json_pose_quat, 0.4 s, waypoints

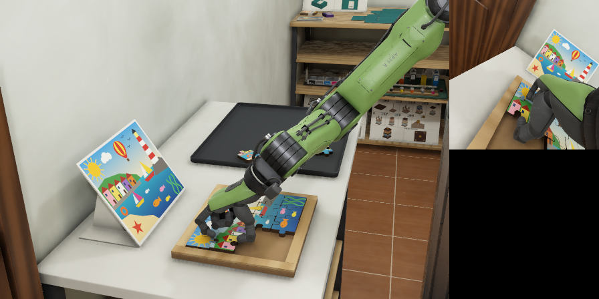R 482 -539 23, 3 -2 -100, 6 -100 3, 28, tips 17 18 107, 16 76 108, 7 45 63, -10 43 55. Base. Camera 1330 -220 623, -86 -32 -40, -34 94 -3
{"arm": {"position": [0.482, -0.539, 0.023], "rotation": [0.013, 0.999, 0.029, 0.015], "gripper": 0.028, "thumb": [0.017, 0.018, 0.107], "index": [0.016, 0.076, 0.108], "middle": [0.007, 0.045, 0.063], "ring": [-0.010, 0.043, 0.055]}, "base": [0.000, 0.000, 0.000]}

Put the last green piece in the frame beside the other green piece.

{"arm": {"position": [0.482, -0.540, 0.022], "rotation": [0.011, 0.999, 0.026, 0.016], "gripper": 0.013, "thumb": [0.017, 0.027, 0.105], "index": [0.017, 0.067, 0.105]}}
